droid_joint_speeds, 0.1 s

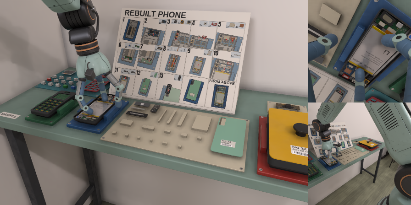R joints -12 24 97 -15 51 -72, 482 64 45, 1 -17 -99, -7 98 -17, 75, tips 0 -45 146, 39 23 147, -40 23 147. Torso joints 211. Camera -39 -345 397, 79 38 -48, 42 -91 -2

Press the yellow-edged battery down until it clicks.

[-0.01, -0.12, -0.04, 0.03, 0.16, -0.05, 0.47, 0.000, 0.000, 0.000, 0.000, 0.000, 0.000, 0.000, 0.000, 0.000, 0.000]
